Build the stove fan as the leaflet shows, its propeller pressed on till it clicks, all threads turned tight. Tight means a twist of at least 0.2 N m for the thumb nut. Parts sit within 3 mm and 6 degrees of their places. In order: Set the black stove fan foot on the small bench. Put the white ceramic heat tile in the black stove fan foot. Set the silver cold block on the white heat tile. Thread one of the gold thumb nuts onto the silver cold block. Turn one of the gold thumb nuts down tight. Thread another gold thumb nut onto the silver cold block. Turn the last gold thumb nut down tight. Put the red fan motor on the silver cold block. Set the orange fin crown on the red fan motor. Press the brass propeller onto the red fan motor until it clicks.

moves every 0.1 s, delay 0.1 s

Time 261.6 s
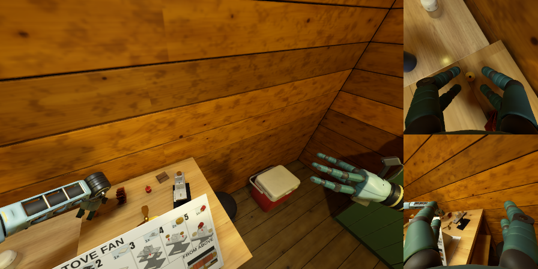C538 R588584319424507565563537569112t519434631i519566631m481566631r481434631e601608217 L378661323447585500500500600036t519526632i519474631m481474631r481526631e381577261

hold
hold
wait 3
L501499500
hold
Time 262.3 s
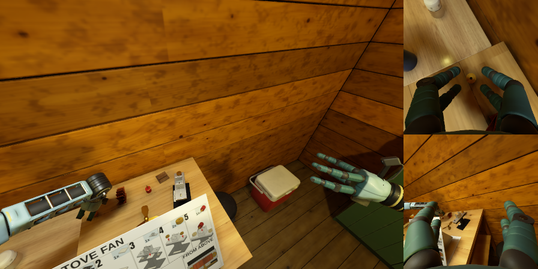C538 R588584319424507565563537569112t519434631i519566631m481566631r481434631e601608217 L378661323447585500500500600036t519526632i519474631m481474631r481526631e381577261

hold
hold
L496507500501499500500
L492514500
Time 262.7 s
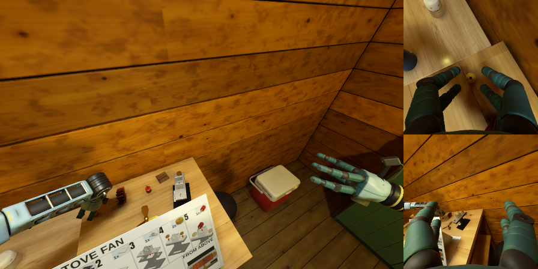C538 R588584319424507565563537569112t519434631i519566631m481566631r481434631e601608217 L377661323447585500499500600036t519526632i519474631m481474631r481526631e381578261

L488520499
L487521499
L489518499
L492512499
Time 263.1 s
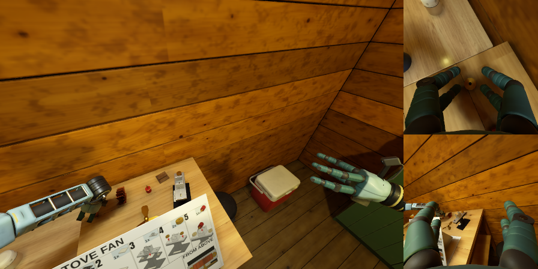C538 R588584319424507565563537569112t519434631i519566631m481566631r481434631e601608217 L373668323447585499499500600036t519526632i519474631m481474631r481526631e383580262

L496506499
hold
hold
L500500499
hold
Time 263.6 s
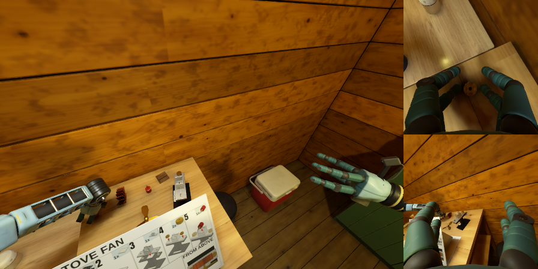C538 R588584319424507565563537569112t519434631i519566631m481566631r481434631e601608217 L372670323447585500499499600036t519526632i519474631m481474631r481526631e383581262

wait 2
Lt500494500i500506500m500505500r500494500
hold
Lt500494500m500505500r500494500
Lt500496500i500505500m500505500r500495500
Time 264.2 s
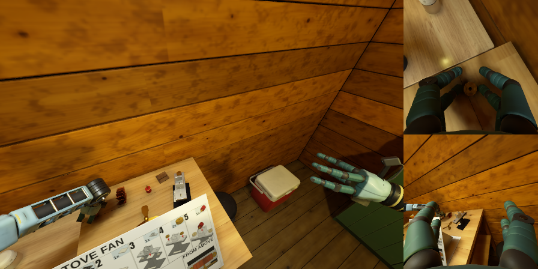C538 R588584319424507565563537569112t519434631i519566631m481566631r481434631e601608217 L372670323447585500499499600025t519521632i519479631m481478631r481521631e383581262

Lt500491497i500512496m500512496r500488496
Lt500484493i500523490m500523490r500477490
Lt499500500i500499500m500502500r500499500
Lt500506502i500493503m500502501r500499500
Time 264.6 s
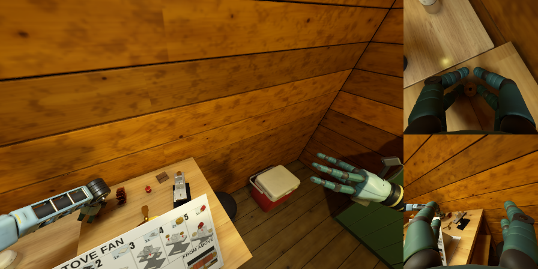C538 R588584319424507565563537569112t519434631i519566631m481566631r481434631e601608217 L372670323447585500499499600000t519509628i519494626m481482630r481518631e383581262

hold
hold
hold
L500499499m500504499r500497499
L500497499
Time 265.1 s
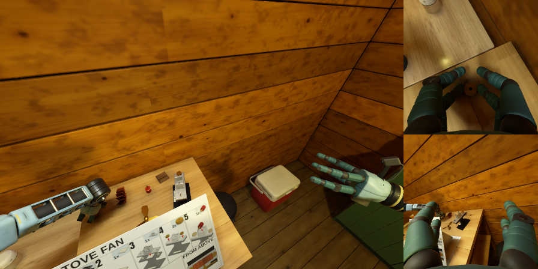C538 R588584319424507565563537569112t519434631i519566631m481566631r481434631e601608217 L372670323447585500499499600019t519518631i519483631m481481632r481519631e383581262

L500494499r500496499
L500491499
L500487499m500505498
L500485499r500495499
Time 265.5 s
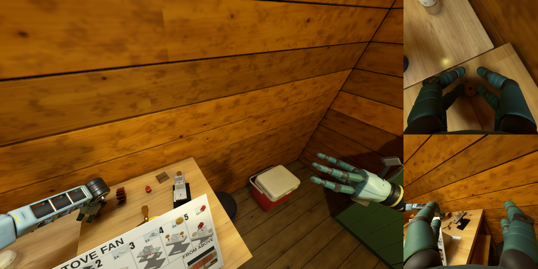C538 R588584319424507565563537569112t519434631i519566631m481566631r481434631e601608217 L372668323447585500499499600019t519518631i519483631m481481632r481519631e382580261

L500484499m500505498
L500487499
L500492499m500505498r500494498
L500496499
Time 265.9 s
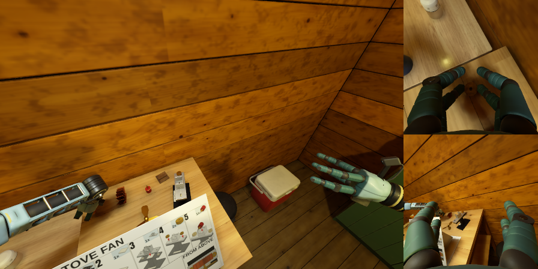C538 R588584319424507565563537569112t519434631i519566631m481566631r481434631e601608217 L372663323447585500499499600019t519518631i519483631m481482631r481519632e381577261

hold
Lr500493498
Lm500506499
hold
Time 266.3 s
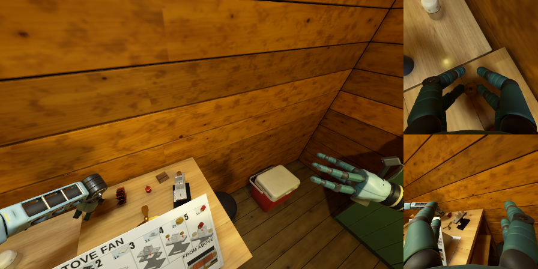C538 R588584319424507565563537569112t519434631i519566631m481566631r481434631e601608217 L372663323447585500499499600019t519518631i519483631m481481631r481519631e381577260

Lr500493498
hold
Lm500507498
Lr500492498
L500499498
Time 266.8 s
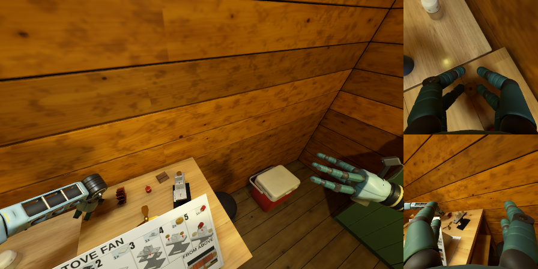C538 R588584319424507565563537569112t519434631i519566631m481566631r481434631e601608217 L372663323447585500499499600019t519518631i519483631m481481632r481519631e381577260

hold
Lm500508497r500492497
hold
hold
L507487499500493499500
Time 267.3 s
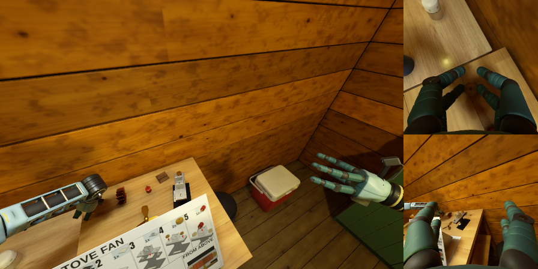C538 R588584319424507565563537569112t519434631i519566631m481566631r481434631e601608217 L372663323447585500499499600019t519518631i519483631m481482631r481518631e381577260

L516474499500487499500r500491497
L532460500500480500500
L547453500500476500500m500508497
L559452499499475500500m500509497
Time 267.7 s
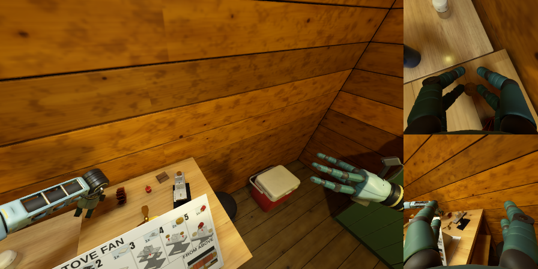C538 R588584319424507565563537569112t519434631i519566631m481566631r481434631e601608217 L379655323448585492484499599019t519518631i519483631m481482631r481518631e382577263

L565454499499475500500
L568458500499476500500e521508532
L570461501500476500500e524501538
L573464501500476500500r500490497e525486544
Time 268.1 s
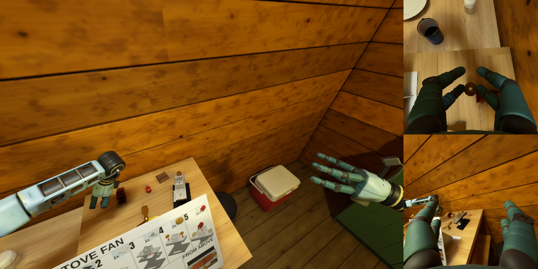C538 R588584319424507565563537569112t519434631i519566631m481566631r481434631e601608217 L400640322452585478457500590019t519518631i519483631m481482631r481518631e387579272

L574467501499475500500e528476547
L574471502499474500500m500509498e532473547
L574474503499473500500e537476544
L575479504499472500500m500510498e541476541
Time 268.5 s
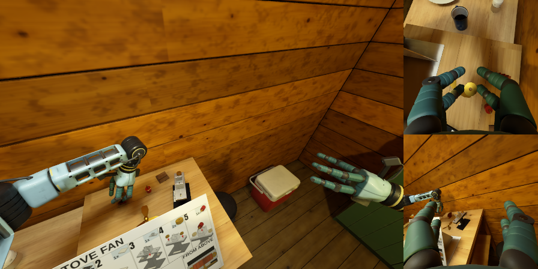C538 R588584318424507565563537569112t519434631i519566631m481566631r481434631e601608217 L424630322460585465434499575019t519518631i519483631m481482631r481518631e397571287

L576483505500471499500m500510497e543475537
L576490506500469499500r500490497e547476534
L575496508500467499500e547477528
L571505509500464499500e547490523
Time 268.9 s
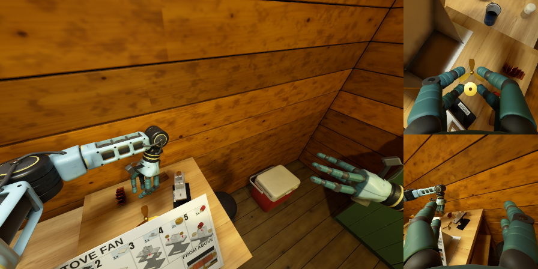C538 R588584318424507565563537569112t519434631i519566631m481566631r481434631e601608217 L450625324474585454413500549019t519518631i519483631m481482632r481518631e412564298

L565514510501463499500m500510497e541501516
L554523510501463499500r500489496e533515509
L542530509501465499500m500511496e524520504
L527531507501469499500e512518500
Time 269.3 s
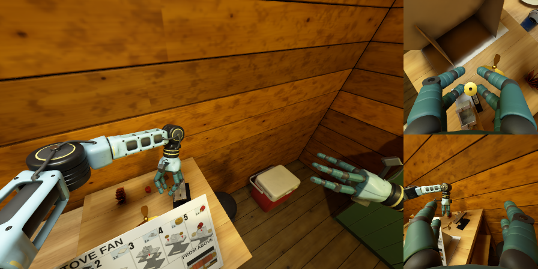C538 R588584318424507565563537569112t519434631i519566631m481566631r481434631e600608217 L471630327494585447401500510019t519518631i519483631m481482632r481518631e423566302

L515528504501475499500e504516498
L506518502501484500500
hold
Lr500488496
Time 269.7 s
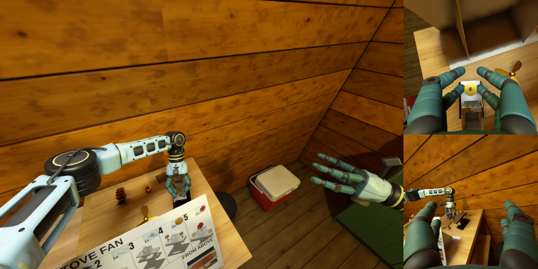C538 R588584318424507565563537569112t519434631i519566631m481566631r481434631e601608217 L477639329508585448401499483019t519518631i519483631m481482631r481518631e425570301

hold
Lm500511496
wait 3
L498500499
hold
hold
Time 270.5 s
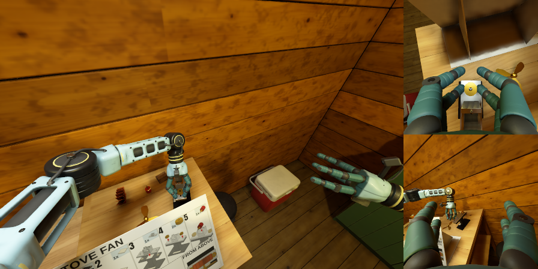C538 R588584318424507565563537569112t519434631i519566631m481566631r481434631e600608217 L477639329509585448402500483019t519518631i519483631m481482631r481518631e424570301

Lr500487496
hold
L499500499
L499503499499500499500m500512495
L499505498
L499506498r500487495
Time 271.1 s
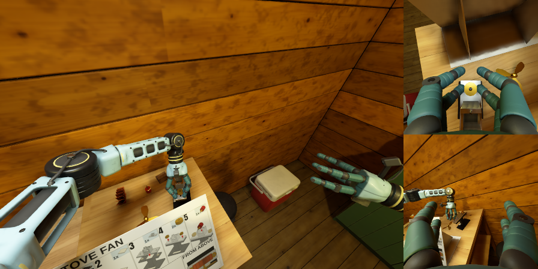C538 R588584318424507565563537569112t519434631i519566631m481566631r481434631e600608217 L477640329509585447402500483019t519518631i519483631m481482631r481518631e425571301

L499507498
L499508499
L499508499
L499507499m500512496
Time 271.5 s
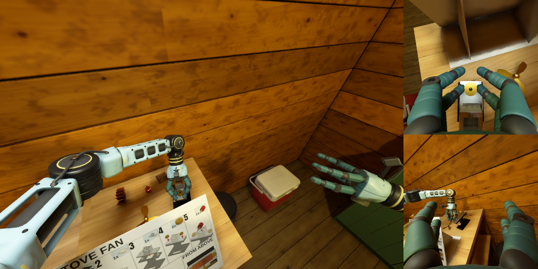C538 R588584318424507565563537569112t519434631i519566631m481566631r481434631e600608217 L477642329510584447402500483019t519518631i519483631m481482631r481518631e426572301

L499505499
L498504499
hold
Lr500487495
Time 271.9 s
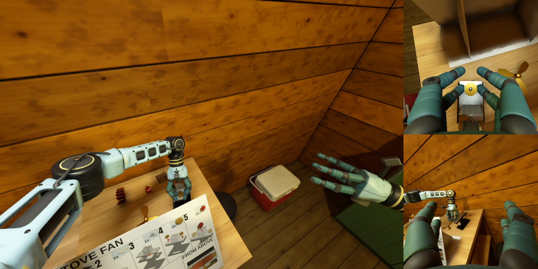C538 R588584318424507565563537569112t519434631i519566631m481566631r481434631e600608217 L477644329510584447402500483019t519518631i519483631m481482631r481518631e426573301

Lr500487495
hold
Lm500513496
hold
Lt500507500i500492500m500505497r500495496
Lt500511500i500488500m500499498r500501497
Lm500498498r500503498
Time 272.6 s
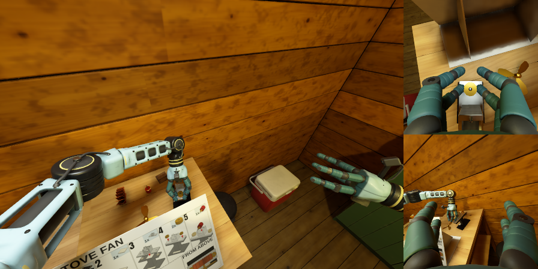C538 R588584318424507565563537569112t519434631i519566631m481566631r481434631e600608217 L477644329510585447402500483026t519521631i519480631m481481631r481518630e426573301

L499500499m500496499r500504499
Lm500496500r500506501
Lm500494501r500508502
Lm500494501r500507502
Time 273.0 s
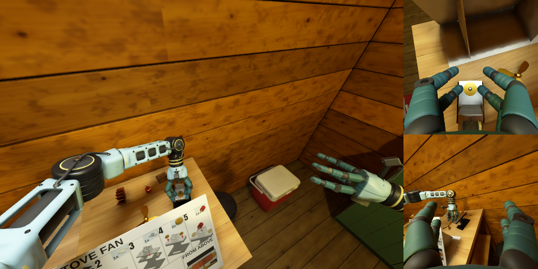C538 R588584318424507565563537569112t519434631i519566631m481566631r481434631e600608217 L477644329509584447402500483042t519529631i519471631m481477629r481523629e426573301

Lm500495501
Lr500503501
Lm500498501
hold
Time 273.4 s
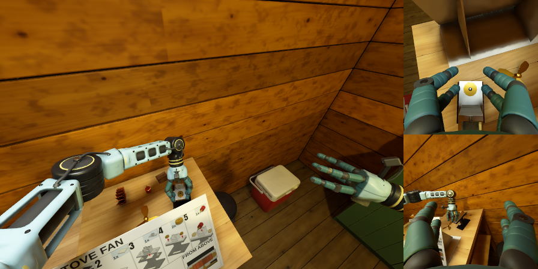C538 R588584318424507565563537569112t519434631i519566631m481566631r481434631e600608217 L477644329509584447402500483042t519529631i519471631m481471631r481529631e426573301

hold
L499495501t500493500i500508500m500507500r500493500
L498491504t500488500i500512500m500512500r500488500
L498486507t500488500i500513500m500512500r500488500
L497482509t500497499i500507498m500507498r500493498
L494470508502506498500t500487495i500521492m500521492r500479492
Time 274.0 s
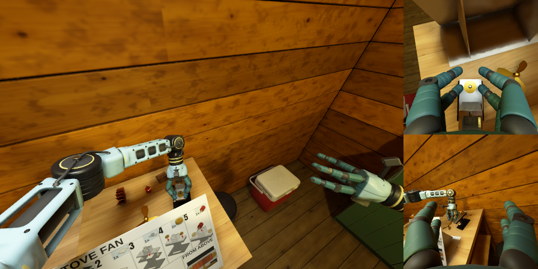C538 R588584318424507565563537569112t519434631i519566631m481566631r481434631e600608217 L476641331509585447402500483020t519518631i519482631m481481631r481518631e427571302

L489459504504512495500t500496499i500507498m500507498r500493498
L484454495507521492500t500486495i500520491m500520491r500480491
L480457486509528489500t500504503i500492504m500493504r500507504
L479464479510532488500i500491504
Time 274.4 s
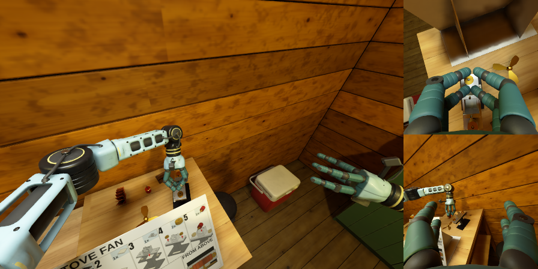C538 R588584318424507565563537569112t519434631i519566631m481566631r481434631e600608217 L472627331506587452400508502000t519509628i519495627m481493627r481506627e419564301

L480471476510534488500r500509504
L482478476509535489500
L485484477509535489500
L489488479508536490500
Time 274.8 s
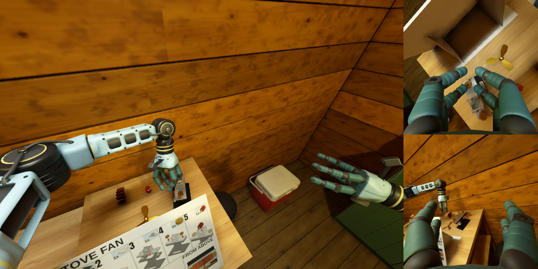C538 R588584318424507565563537569112t519434631i519566631m481566631r481434631e601608217 L467619325502592460409518537013t519515631i519486631m481486631r481514631e407560296

L493492481508536490500
L497496485508536491500
L500500489507535491500
L504504494507536491500
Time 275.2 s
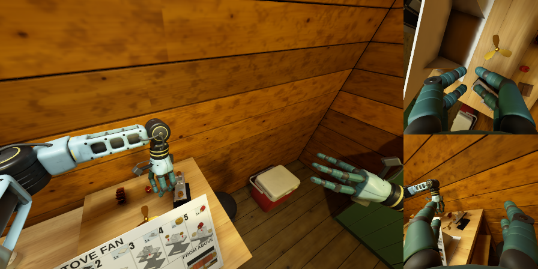C538 R588584318424507565563537569112t519434631i519566631m481566631r481434631e601608217 L465617320498595470434521572013t519515631i519485631m481485631r481515631e402559293

L506507497507536492500
L510510501507536492500
L513512504507536493500
L516515509507536493500e511503507
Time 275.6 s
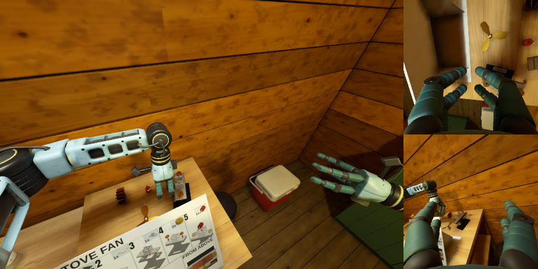C538 R588584318424507565563537569112t519434631i519566631m481566631r481434631e601608217 L467619319496598479472519594014t519515631i519485631m481485631r481515631e403560294

L519518512508536494500e515504509
L520522515508536494500e516506509
L521526516508536494500e518509509
L519529516507535495500
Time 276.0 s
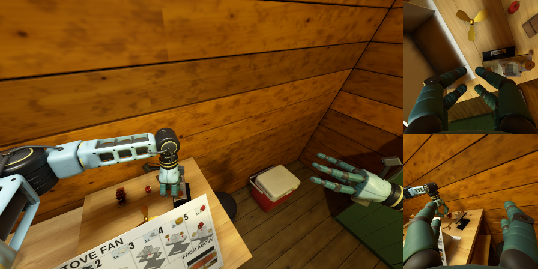C538 R588584318424507565563537569112t519434631i519566631m481566631r481434631e601608217 L474626324496599489514512598014t519515631i519485631m481485631r481515631e408562297

L517531514507534495500
L512530511507529496500
L507526506506523497500
L503517502504514498500
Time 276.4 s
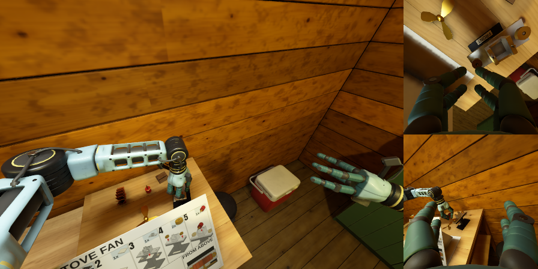C538 R588584318424507565563537569112t519434631i519566631m481566631r481434631e600608217 L479636329498600497550504587014t519515631i519485631m481485631r481515631e412566298

hold
hold
L499500499
hold
